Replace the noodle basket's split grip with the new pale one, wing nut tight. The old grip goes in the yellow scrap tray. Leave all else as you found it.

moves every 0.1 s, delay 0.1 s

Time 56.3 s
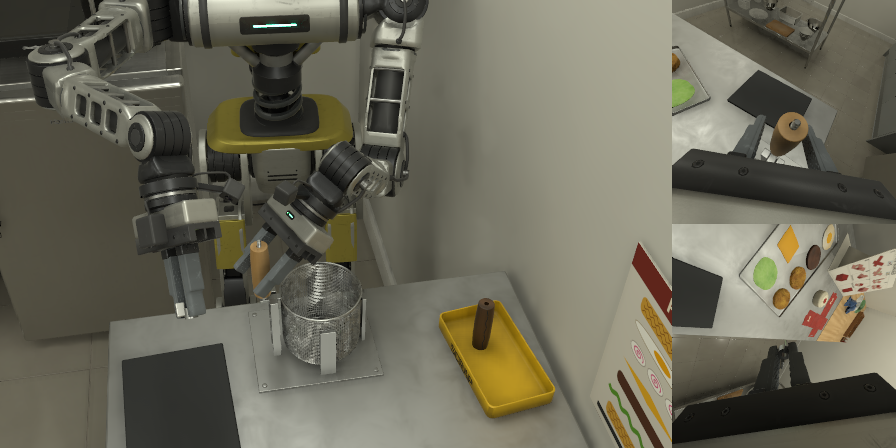C541 R456687421519571432571442460014e400660513 L467720469436563457445500583050e518729548

R503501507502494505500 L511483507500500500506e508497496
R505501512504491508500 L518474511
R506502515505489510500 L524469512500499500500
R507503517505488511500 L532471503500495501500
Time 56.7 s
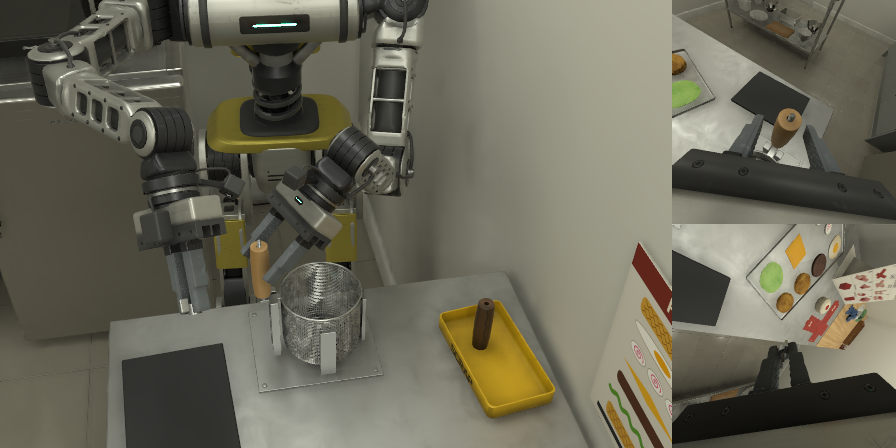C541 R458687425519575437579450465014e401658513 L472711472436563457444500583056e521727545

R506503517505487512500 L540476492499491501500
R506503517505486512500 L545482485499488501500
R506502518506486512500 L546485482499487502500
R506502518506486511500 L544487483498487502500
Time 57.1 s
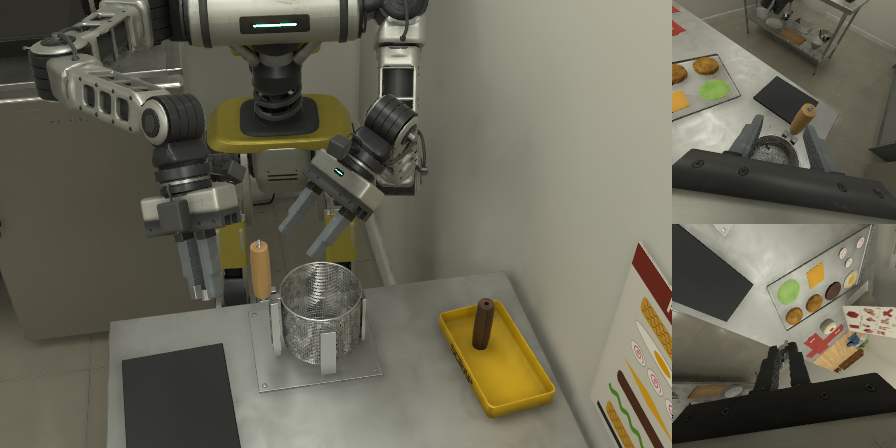C541 R460689432517582446592468480014e402656513 L490701469441561447433500574056e528724542

R506502517506486511500 L541488485498488502500
R506503518506486510500 L530491489498491502500
R506503518506486509500 L520494492499494501500e510498498
R505503518506485509500 L509497496
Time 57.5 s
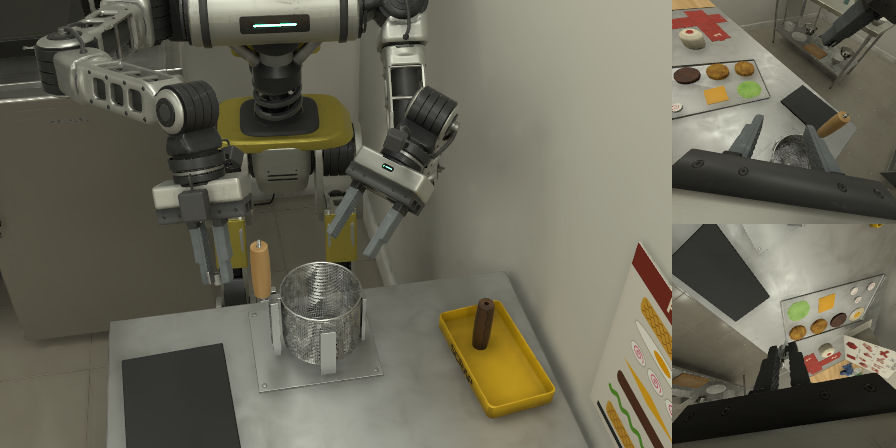C541 R463690440514589457599484498014e405655513 L505697463448558437423500563056e532723541

R505503518506484509500 L503499499500499500500
R505502518506485508500
R506502518506485508500
R506503518506484508500
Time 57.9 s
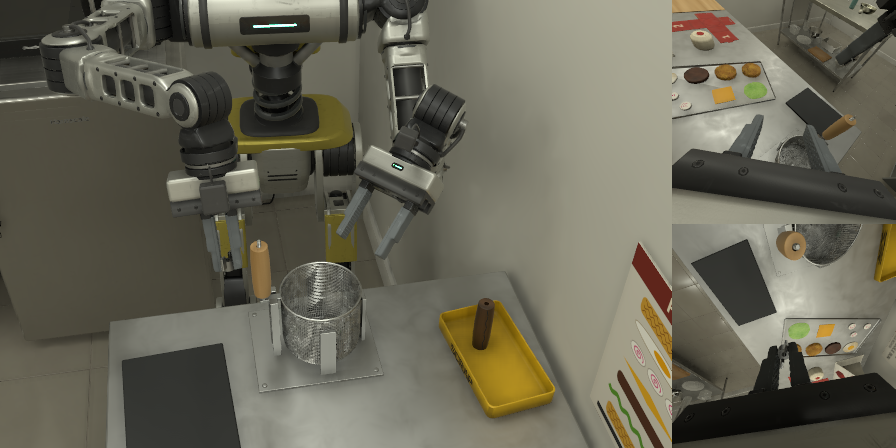C541 R465691448511594467598496520014e407654513 L507696463450558436421500562056e533722541

R506503519507484507500
R505502519507484506500
R505502519507484506500
R506502520507484505500
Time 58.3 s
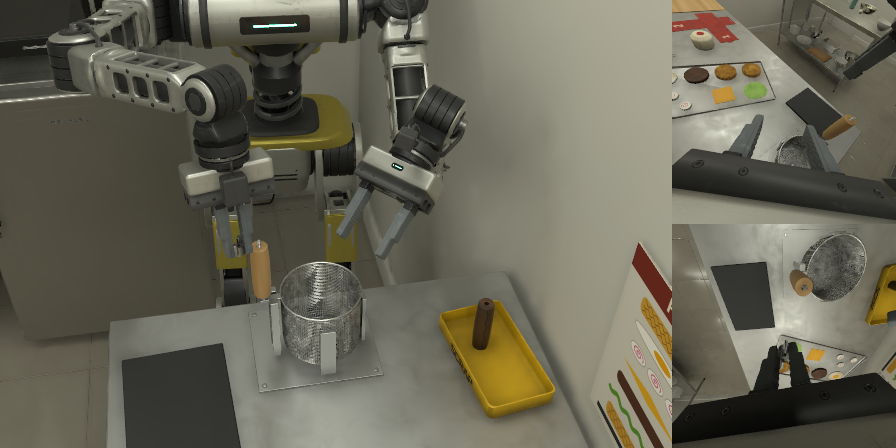C541 R467692456507597479590503543014e409653513 L507696463450558436421500562056e533723541

R506502520507484504500
R505502520507484504500
R505502519507484504500
R505502519507484504500
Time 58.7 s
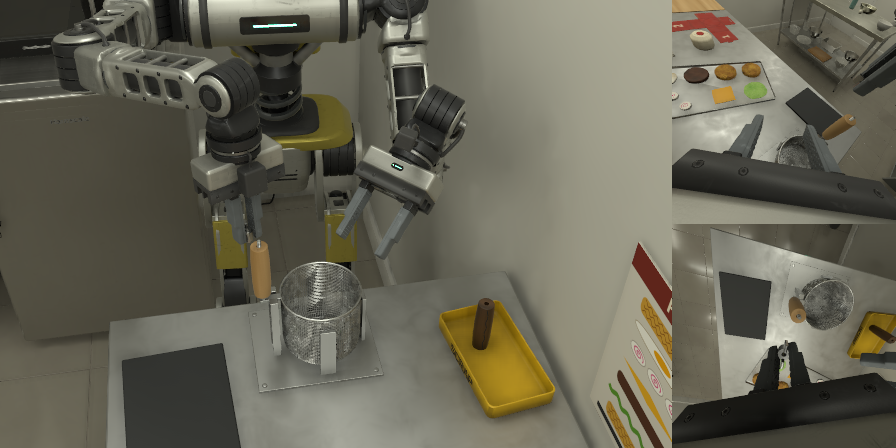C541 R469693465504599490577503564014e411653513 L507696463450558436421500562056e533723541

R505502518507485504500
R504501513505489503500e509515496
R501500507503494502500e509529494
R499501503e505523496
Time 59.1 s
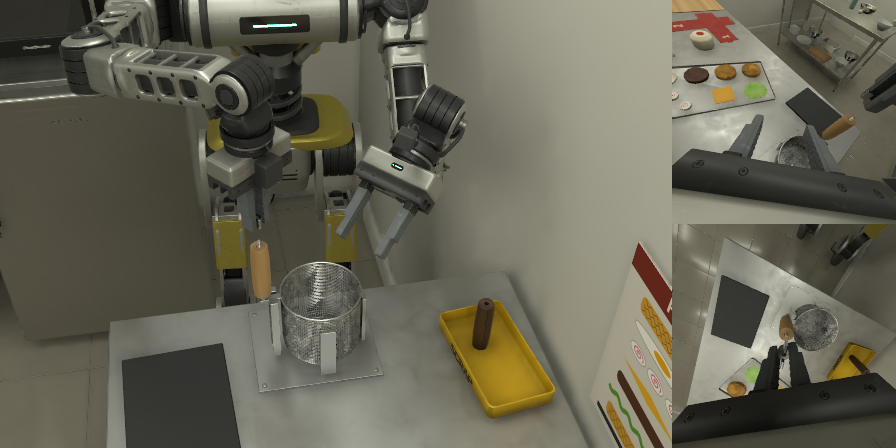C541 R471693471500600499562500578014e415660511 L507696463450558436421500562056e533723541

hold
hold
hold
hold
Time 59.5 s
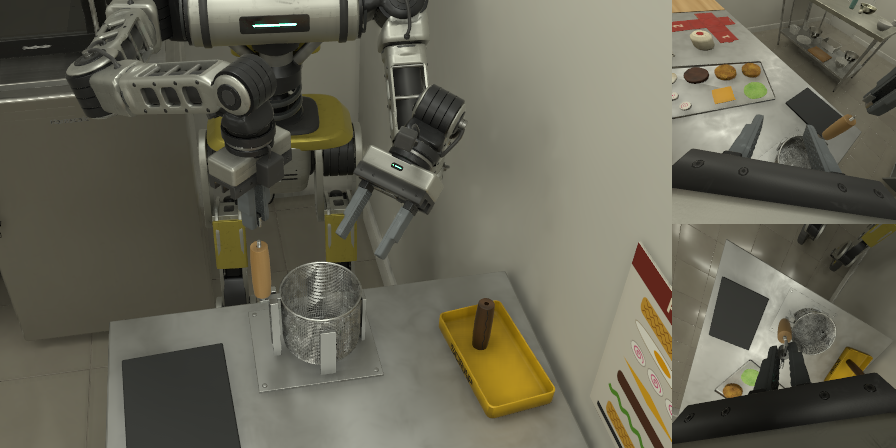C541 R471693472500600500562500579014e415662511 L507696463450558436421500562056e533722541

hold
R500500500
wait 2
R501509500
R501517500e495502500
R501519499e494497501
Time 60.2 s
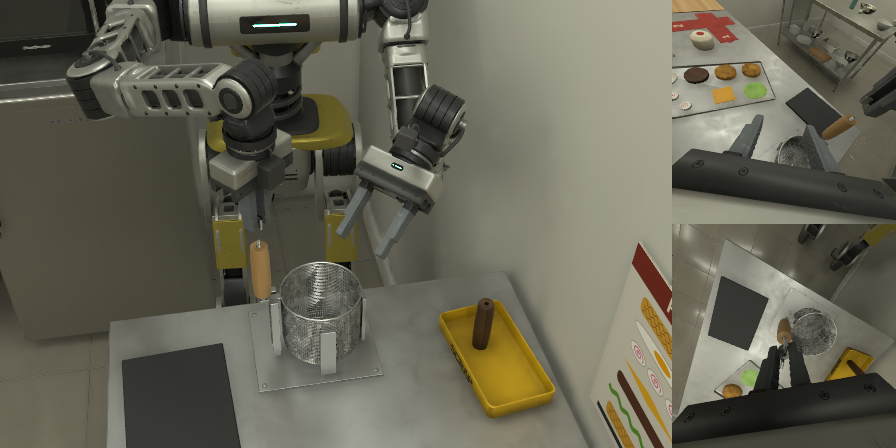C541 R471697472500600500562501579014e414662511 L507696463450558436421500562056e533722541

R500515499501500499500e494498501
R500509500e497499500
hold
hold
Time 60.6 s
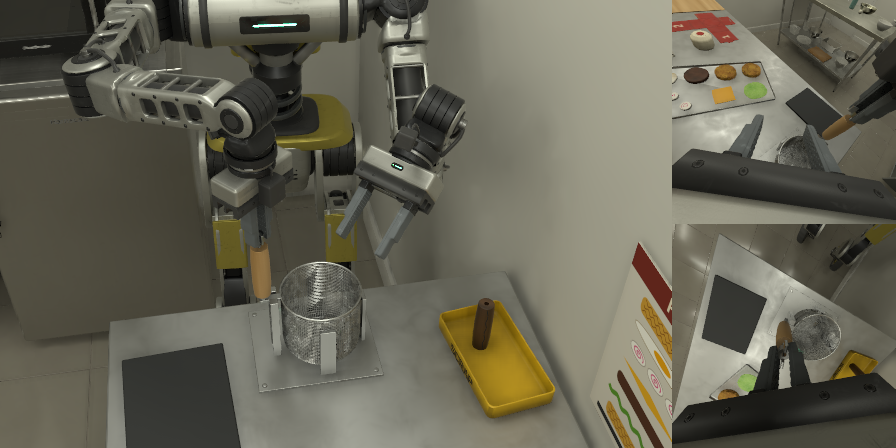C541 R471701472500600501562499579014e413662511 L507696463450558436421500562056e533722541

hold
R500500500
R500501501
R501503501
R500504500
R500504500
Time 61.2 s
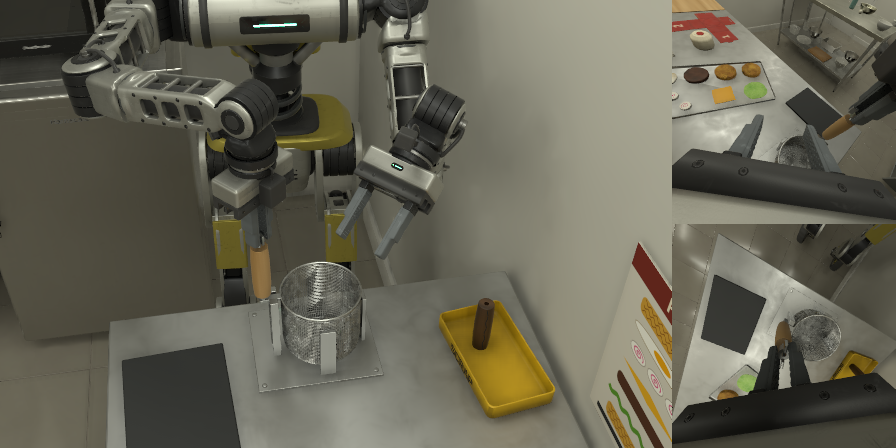C541 R471702472500600501562499579014e413662511 L507696463450558436421500562056e533722541

R500505500
R500505500
hold
hold
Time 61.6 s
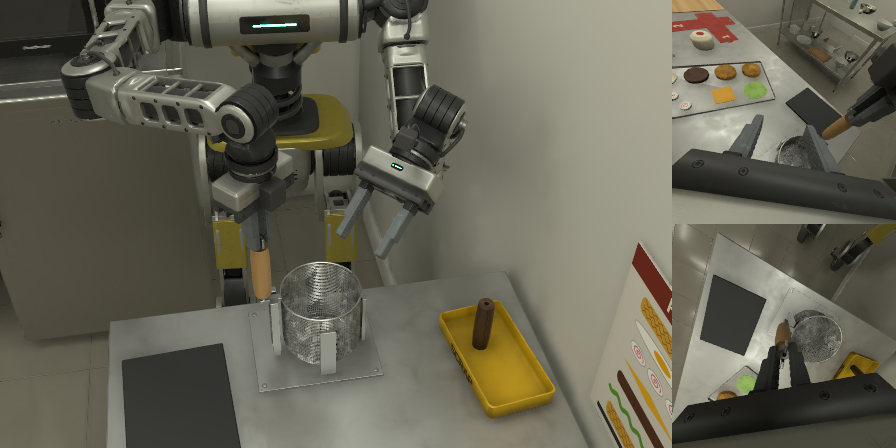C541 R471703472500600500562500579014e412663511 L507696463450558436421500562056e533722541

hold
R500501499500524500500
R500501499500547500500
R501501499500555500500
R501501499500556500500
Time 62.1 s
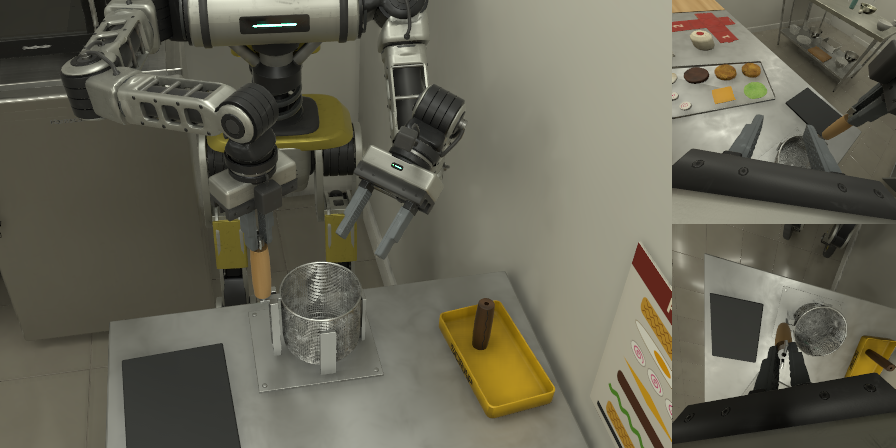C541 R471703472500600500589500545014e412663511 L507696463450558436421500562056e533722541

R500501499500556500500
R500501499499556500500
R500501499499557500500
R500501499500557500500
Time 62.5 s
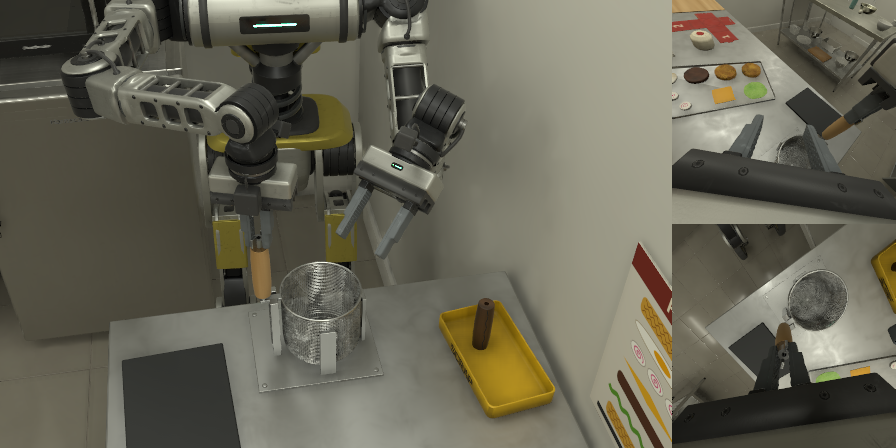C541 R471704472500600500593500464014e412662511 L507696463450558436421500562056e533722541

R500501499500556500500
R500501499500556500500
R500501499500556500500
R500501499500556500500
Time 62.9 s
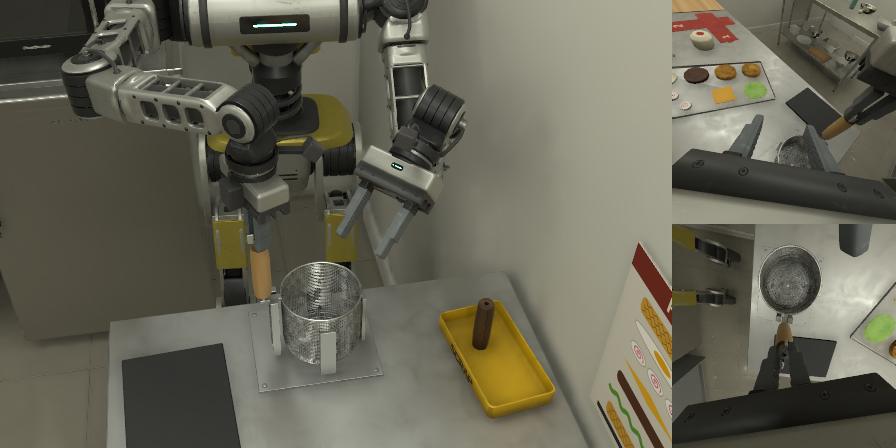C541 R471704472500600500536500407014e413662511 L507696463450558436421500562056e533722541

R501501500499556500500
R501501500499556500500
R500501499500556500500
R500501499500556500500
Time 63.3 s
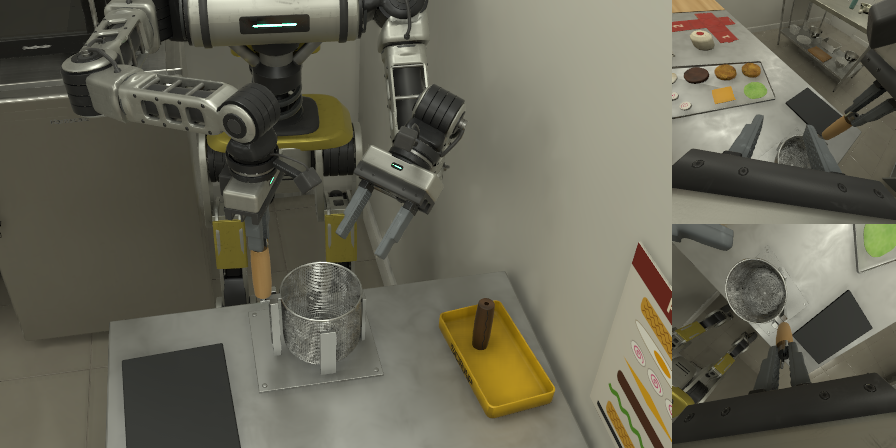C541 R471704472500600500455500411014e413662511 L507696463450558436421500562056e533722541

R500501499500556500500
R500501499499556500500
R500501499499556500500
R500501500500556500500
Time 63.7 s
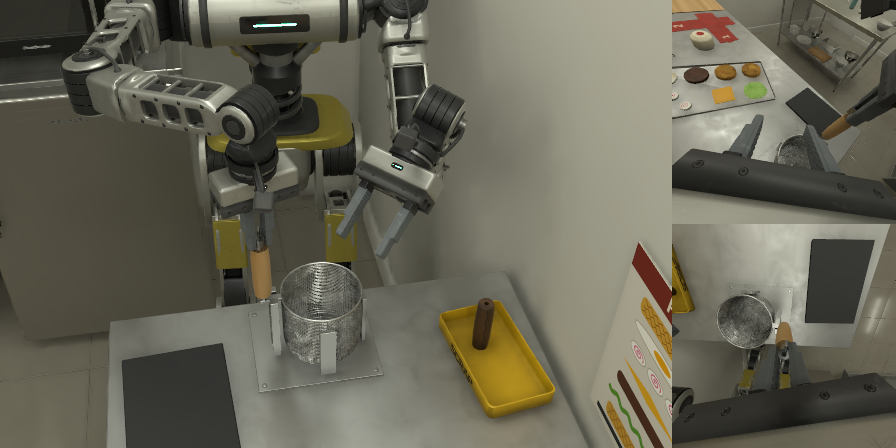C541 R471704472500600500404500474014e412661511 L507696463450558436421500562056e533722541

R500501500500556500500
R501501499500556500500
R501501499500556500500
R501501499500555500500
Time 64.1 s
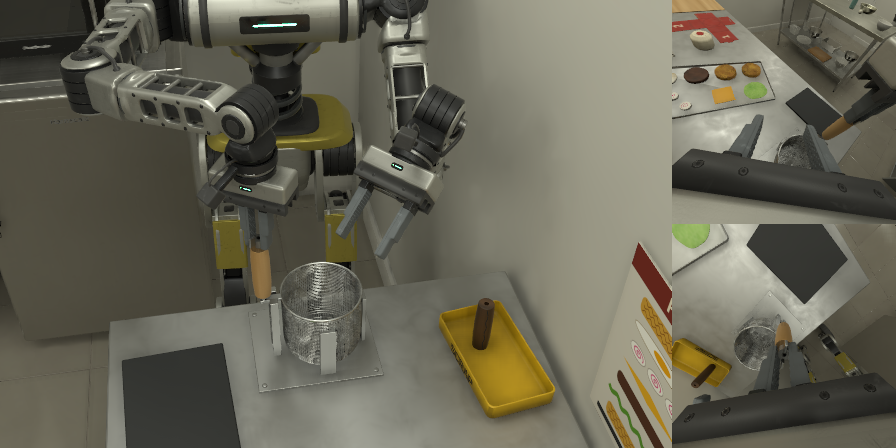C541 R471704472500600501416500554014e412661511 L507696463450558436421500562056e533722541

R500501500500555500500
R500501500500556500500
R501501499500556500500
R501501499500553500500
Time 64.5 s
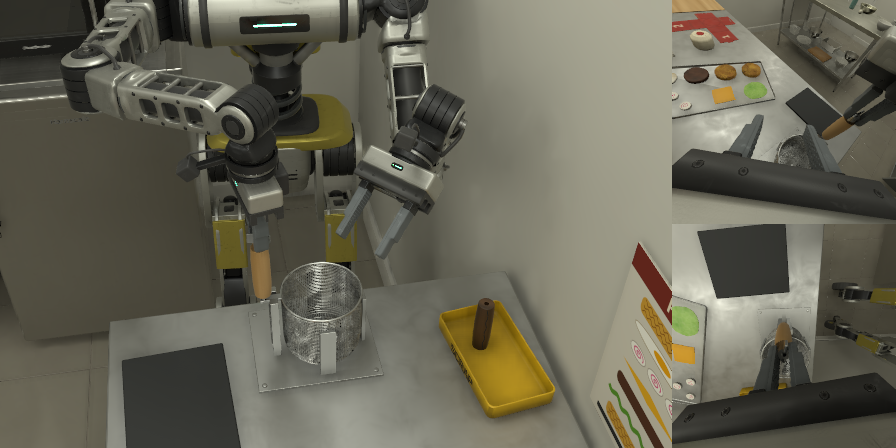C541 R471704472500600501483499599014e412660511 L507696463450558436421500562056e533722541

R501501499499536500500
R500501499499518500500
R500501499499510500500
R500501499500508500500
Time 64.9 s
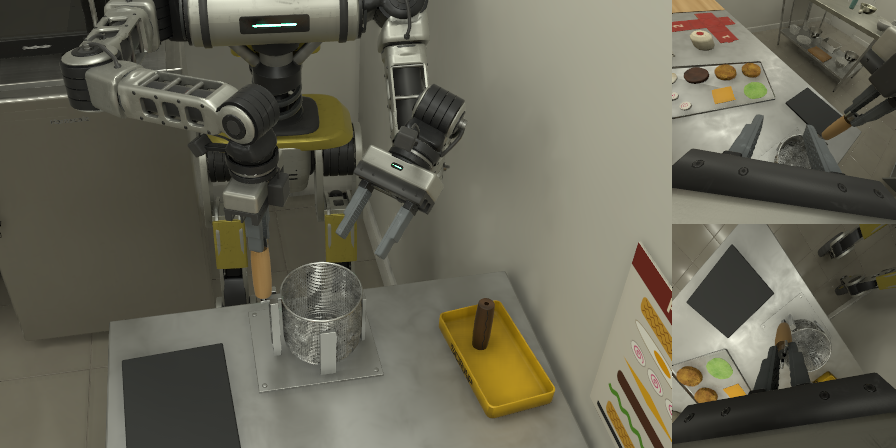C541 R471704472500600500529500596014e412660511 L507696463450558436421500562056e533722541

R504502502500506500500e502483503
R503502502500506500500e503459510
R500502499500507500500e504459512
R499501498
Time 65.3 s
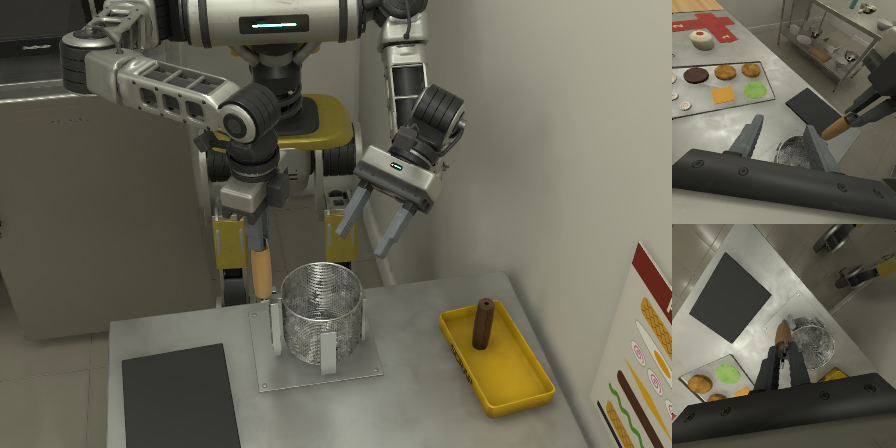C541 R472704472500600500539500592014e413647514 L507696463450558436421500562056e533722541

hold
hold
R500501499499500500500
hold
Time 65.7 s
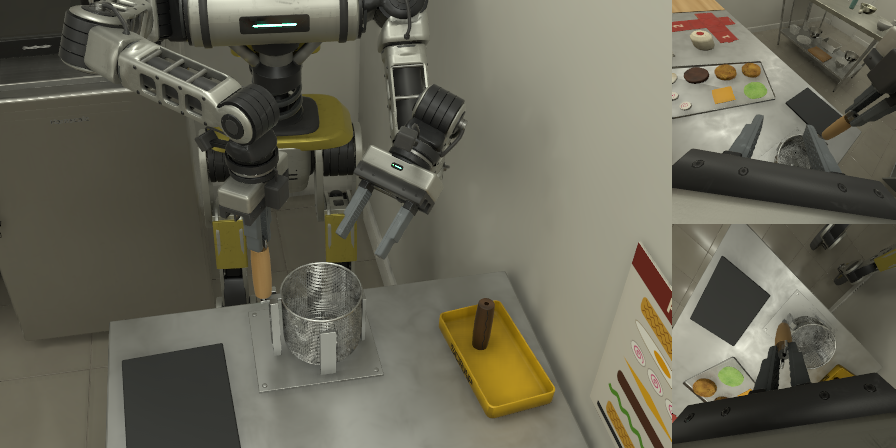C541 R471704472500600501541499591014e414646515 L507696463450558436421500562056e533722541

hold
R500500500500500500500
hold
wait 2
R500500499500500500530
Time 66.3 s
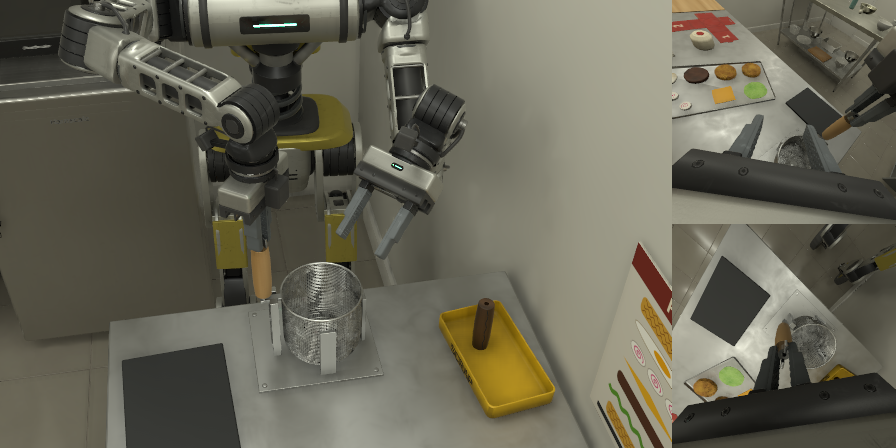C541 R472704472500600500542500591014e413646515 L507696463450558436421500562056e533722541

hold
hold
hold
R500500500500490500500
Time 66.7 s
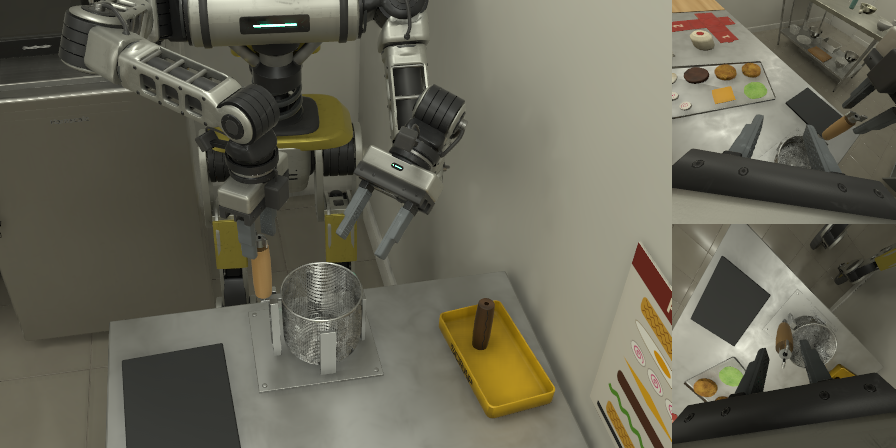C541 R472704472500600500542500591044e414646515 L507696463450558436421500562056e533722541

R500501500500467500500
R500501499500449500500
R500500499500442500500
R500500500500440500500
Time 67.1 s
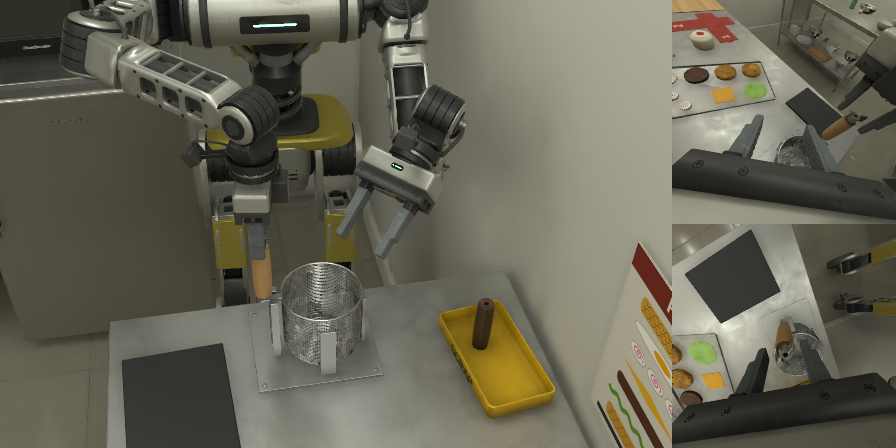C541 R472704472500600500478500598044e413649514 L507696463450558436421500562056e533722541

R500500500500440500500
R499501500500440500500
R500500500500440500500
R500500500500440500500
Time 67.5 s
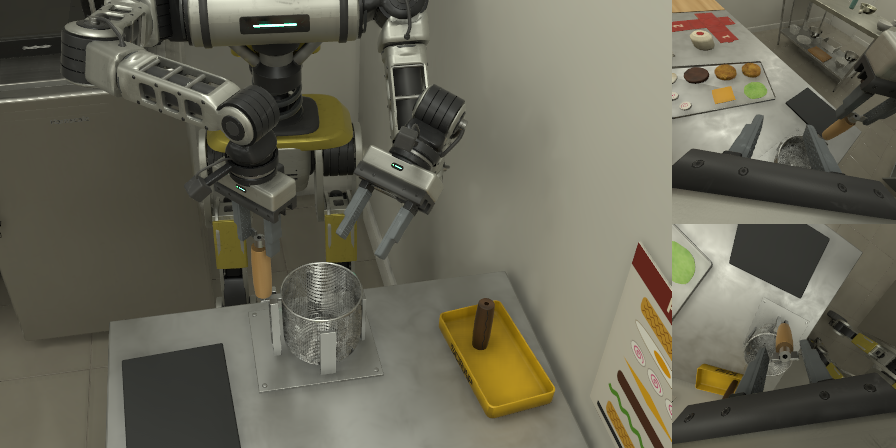C541 R471704472500600501410500544044e413652513 L507696463450558436421500562056e533722541

R500500500500440500500
R500500500500440500500
R500500500500440500500
R500500500500440500500
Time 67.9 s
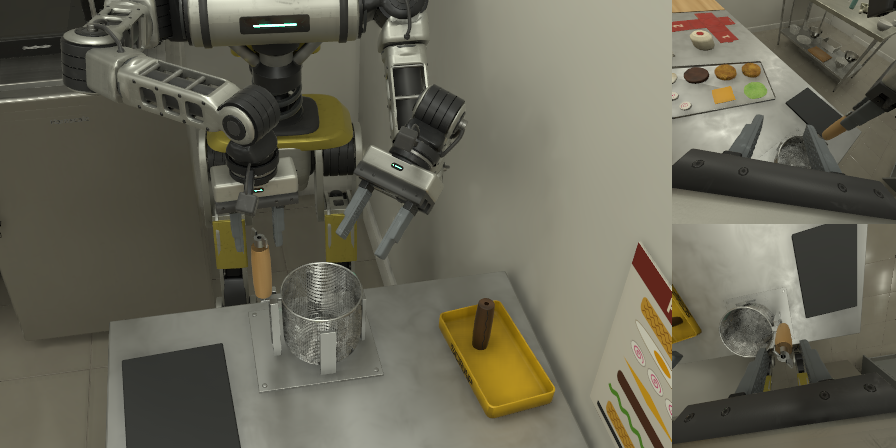C541 R471704472499600500410500457044e413654513 L507696463450558436421500562056e533722541

R500500500500440500500
R500500500500440500500
R500500500500440500500
R500500500500440500500
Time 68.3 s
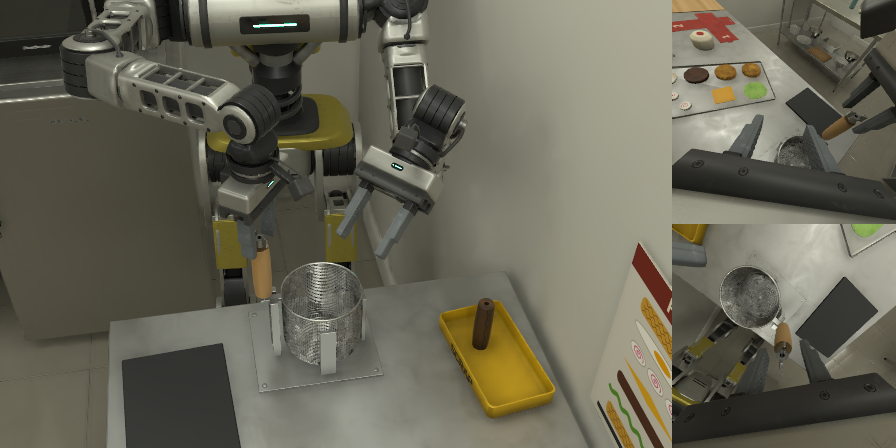C541 R471704472499600500478500402044e412656512 L507696463450558436421500562056e533722541

R500500500500440500500e499500500
R500500500500440500500
R500499500500440500500
R499500500500440500500
